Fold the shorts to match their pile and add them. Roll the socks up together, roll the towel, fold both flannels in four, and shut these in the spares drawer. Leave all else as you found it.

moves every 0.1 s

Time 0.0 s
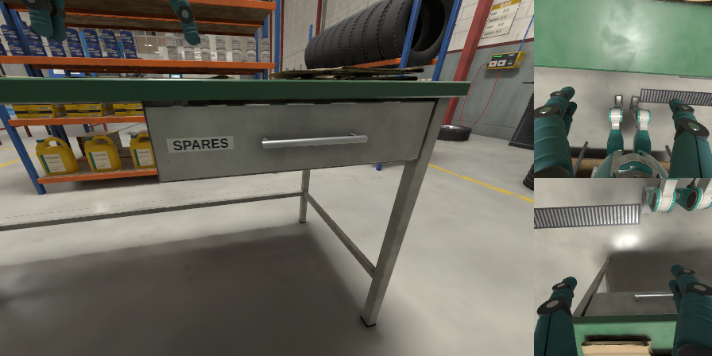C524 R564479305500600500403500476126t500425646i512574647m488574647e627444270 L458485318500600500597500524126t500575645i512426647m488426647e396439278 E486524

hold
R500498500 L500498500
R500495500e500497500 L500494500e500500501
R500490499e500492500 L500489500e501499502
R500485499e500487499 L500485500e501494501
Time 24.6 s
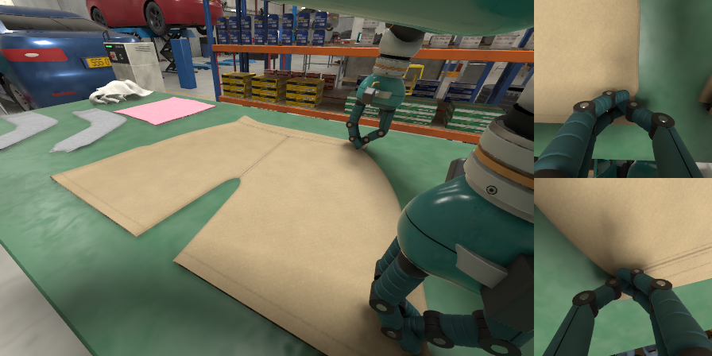C534 R557552360491599505425490565000t500501644i512499645m488502646e560481283 L531553264500600500587500451000t500500644i512500645m488499645e460480282 E500534

R499492501e503496501 L499493500
R499493501e497496501 L499493500
R498493501e498496501 L499492501t500501500i500498500m500500501
R498493500t500494502i500505502m500502501e503496500 L499492501
R499492500e506496500 L499493500i500499500m500501500
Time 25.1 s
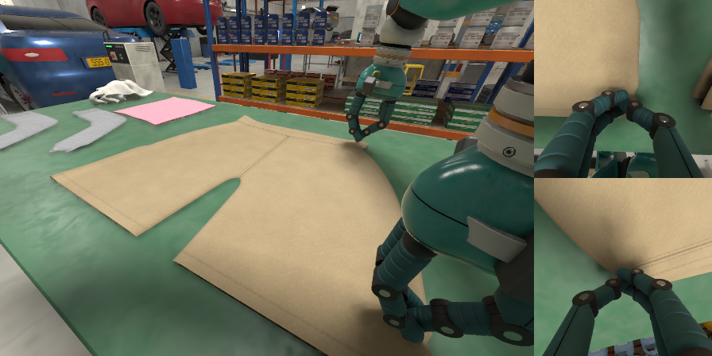C534 R557548361491599505425490565000t500500644i512500645m488503646e561479284 L530548264500600500587500451000t500502644i512498645m488497646e459478282 E500534

R500493500t500495501i500504501e507497500 L499494500t500496498i500503499m500504498
R500495500e506499501 L499495500t500498499i500501500m500502499
R499495500t500498500i500502500m500499499e503498501 L499495501t500501500i500498501m500499500
R499497500t500499500e501499500 Lt500503500i500497501m500498500
L500499500
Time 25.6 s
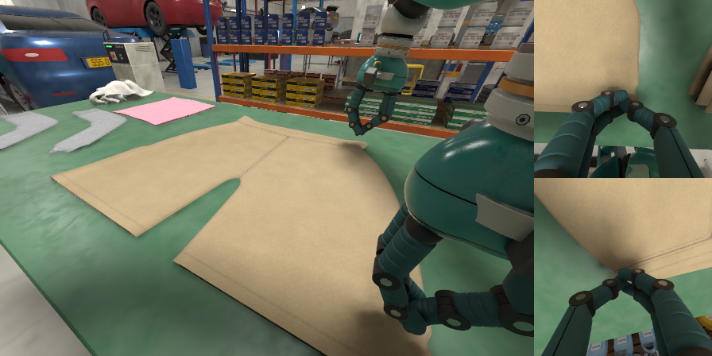C534 R556544361491599505425490565000t500497644i512501645m488504646e564478284 L530545265500600500587500451000t500503644i512498646m488497646e458476283 E500534

Rt500499500m500499500 Lt500502500m500499500
Lt500500499i500498501m500501500
Lm500500501
Rt500498500i500503501 Lt500501500m500500501
Lm500499500
Li500497501
Rt500498500 Lt500501500
R500500499500496500500t500489502i500513503m500509502 L500500500500503500500t500511502i500487503m500489502
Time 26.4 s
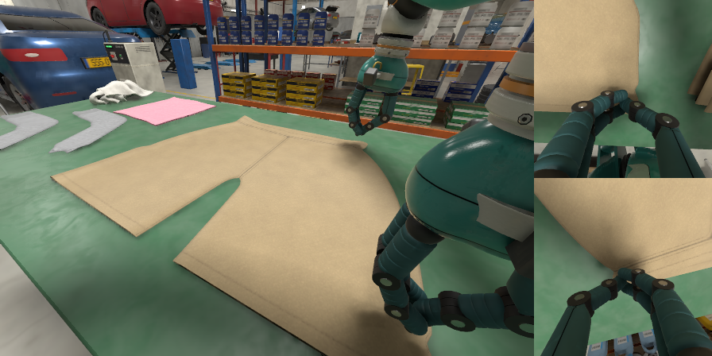C534 R556544361491599505425490565000t500496643i512501645m488503646e564478284 L530545265500600500587500451000t500504643i512498645m488497646e458476283 E500534

R500500499500492499500t500469504i500532504m500529503 L500500500500506500500t500531504i500468504m500470504
R500501498501490499500t500458502i500544502m500543501 L500500500500508500500t500543502i500456502m500456501
R499500498501489500500i500533500m500535499 L500500501500509500500t500533500i500467500m500465500
R501501498501488500500t500477498i500524498m500523498 L501501501500509500500t500523498i500476498m500477498
R499500498501488500500i500512498m500511498 L500500500500509500500t500510498i500489498
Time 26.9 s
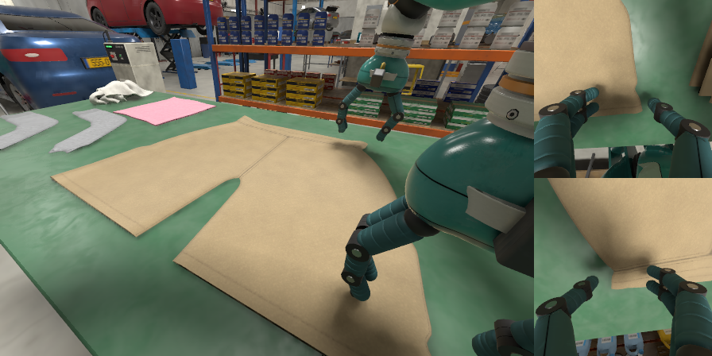C534 R556544360491599505414490549072t500454646i512543648m488543648e567478283 L530545265500600500579500439072t500546646i512456648m488456648e458476283 E500534

R500501498501487499500t500495499i500506499m500505499 L500500500500510500500
R500500498501486499500i500502499 L500500501500510500500t500501500i500498499m500498499
R500500498501486500500 L500501500500510500500
R500500498501486500500 L500500500500511500500
R500500498501486499500t500501501 L501500501500511500500t500499500i500501500
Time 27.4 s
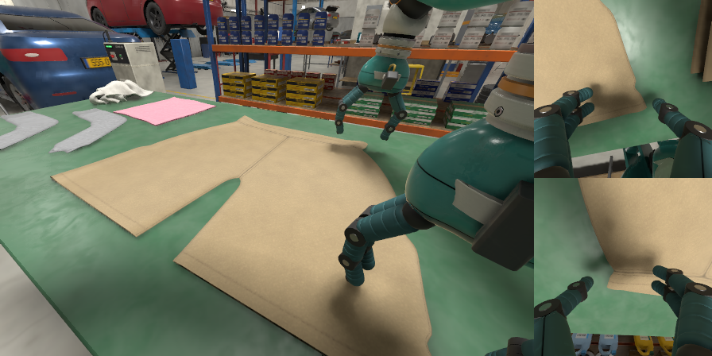C534 R556544359491600505404490525082t500450645i512549647m488548647e571479283 L530545265500600500565500424082t500550645i512451647m488451647e458475283 E500534

R499500498501485499500i500499500 L501500501500511500500m500501500
R499501497501485499500 L500500500500511500500
R500501497501484499500t500501500 L500500500500512500500
R501500498501484500500e505497500 L500501501500512500500
R500500498501484500500 L501501501500512500500
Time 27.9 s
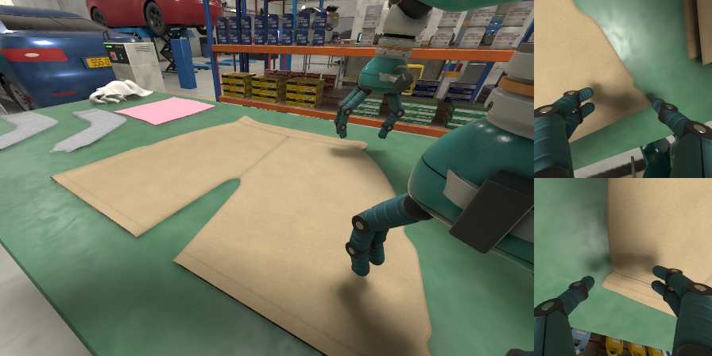C534 R556544358492600504400492495080t500451646i512548647m488548647e574479282 L530545265500600500547500412080t500549645i512451647m488452647e459474283 E500534

R499500498501484499500 L501500501500512500500
R499500498501484499500 L500500501500512500500
R500500498501483500500 L500500501500513500500
R500500498501483500500 L501500501500513500500
R500500498502484499500 L501500501500512500500
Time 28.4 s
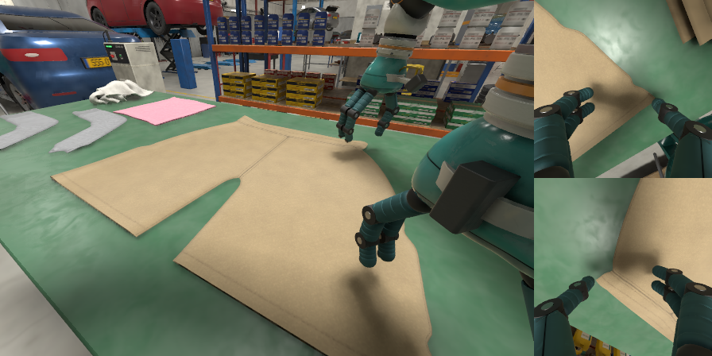C534 R556544356492600504407494464080t500451646i512548647m488548647e576479282 L530545266500600500524500403080t500549645i512451647m488452647e459474283 E500534

R500500498502484499500 L500500501500512500500
R499501498501483499500 L500500501500513500500
R499500499501483499500 L501501501500513500500
R499500499501483500500 L501501501500512500500
R500500498501484500500 L501500501500512500500
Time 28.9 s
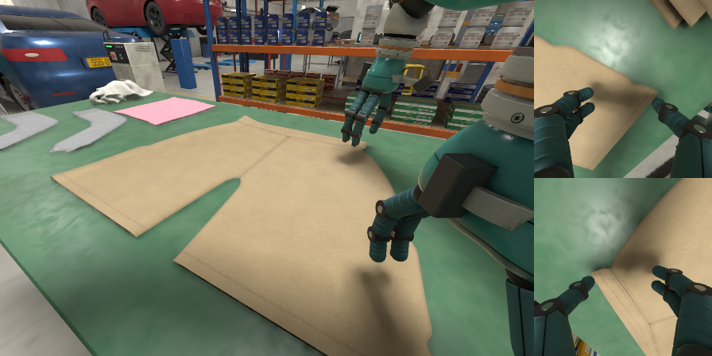C534 R555544356492600504423497436080t500451646i512548647m488548647e578479281 L531546266500600500500500400080t500549645i512451647m488452647e460473283 E500534

R500500498501484499500 L500500501500512500500
R500500499501484499500 L500501501500512500500
R499501499501484499500 L500502502500513500500
R499502498501484499500 L500502502500513500500
R500503498502484499500 L500503502500512500500
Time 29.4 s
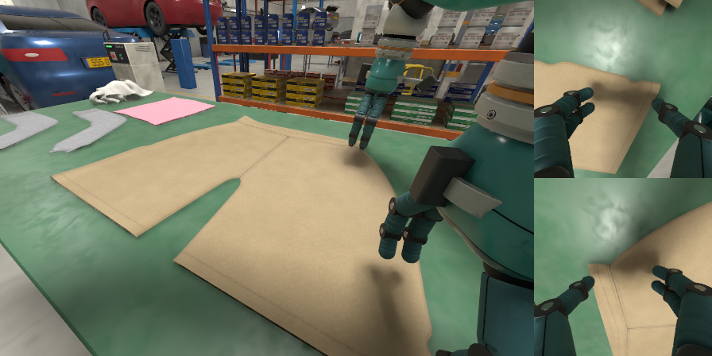C534 R555545355493600504447500415080t500451646i512548647m488548647e579480281 L531546267500600500476500403080t500549645i512451647m488452647e460473283 E500534

R500504498502485498500 L501504502500512500500
R500505499501486498500e501498500 L501505501500512500500
R500505500501486499500 L500505501500511500500
R500505500501487499500 L500505501500510500500
R500506499501488499500 L500505501500509500500
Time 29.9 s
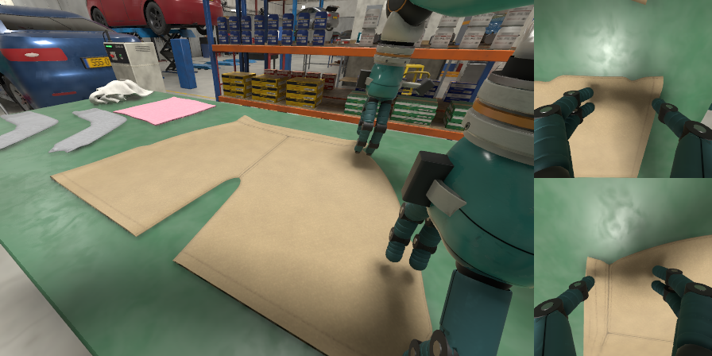C534 R555547354495600505472503404080t500451646i512548647m488548647e580480281 L531549268500600500456500410080t500549645i512451647m488452647e460474283 E500534

R500507499500492499500 L500506500500506500500
R500507500 L500506500
R499508500500500500500 L500507500
R500509500 L500507500
R500509500 L500507500
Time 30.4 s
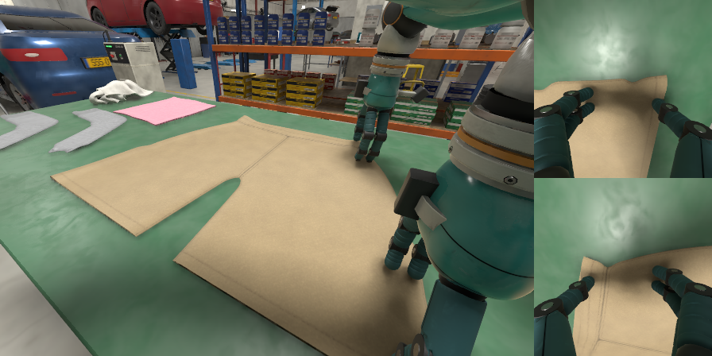C534 R555552354495600505479504402080t500451646i512548647m488548647e578482281 L531552268499600500451500413080t500549645i512451647m488452647e460476282 E500534

R500508500 L500507500
R500506500 L500505500
hold
hold
Li500501500
